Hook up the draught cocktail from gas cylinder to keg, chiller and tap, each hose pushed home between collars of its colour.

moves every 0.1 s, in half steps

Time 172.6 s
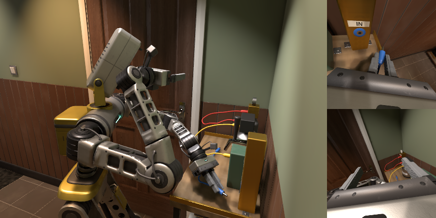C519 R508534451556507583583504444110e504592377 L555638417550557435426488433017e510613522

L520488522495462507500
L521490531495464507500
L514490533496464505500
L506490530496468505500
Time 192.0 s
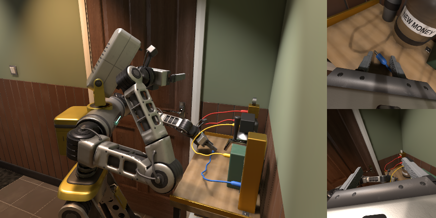C519 R508534451556507583583504444110e504592377 L573649520576564512515500401048e485620568

L508524501500498500500
L504518501e501500498
L502512501e501494503
Le501494503
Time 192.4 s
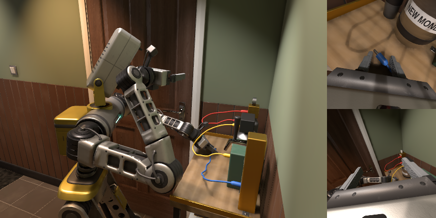C519 R508534451556507583583504444110e504592377 L575654520576564512516500401048e485621567

L500502500
hold
L500500500500500500460
L500500500500500500460
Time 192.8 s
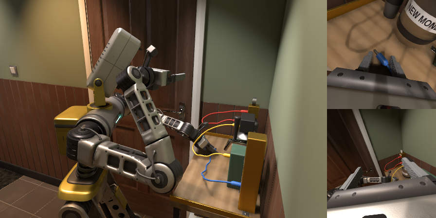C519 R508534451556507583583504444110e504592377 L575654520576564513516500401048e485620567

L500500500500500500460
L500500500500500500490
L500500500500500500490
L500500500500500500490
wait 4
L500500500500500500510
L500500500500500500508
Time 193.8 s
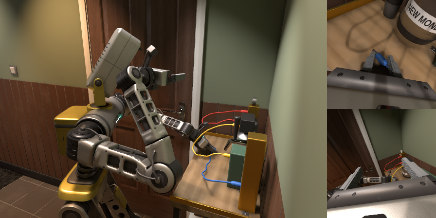C519 R508534451556507583583504444110e504592377 L575654520576564512516500401036e485620567

hold
hold
L498492499
L492476499
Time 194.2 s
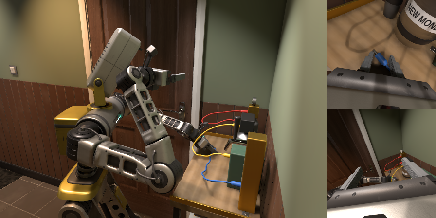C519 R508534451556507583583504444110e504592377 L574653520576564512516500401043e485620567

L486466497
L482470498
L480478497
L482486498
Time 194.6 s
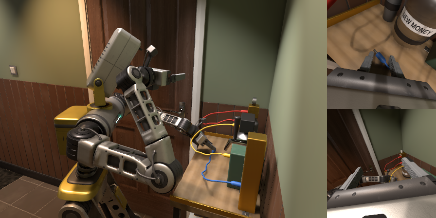C519 R508534451556507583583504444110e504592377 L571647519576564512516500401043e484618569

L486492497
L492496497
hold
hold
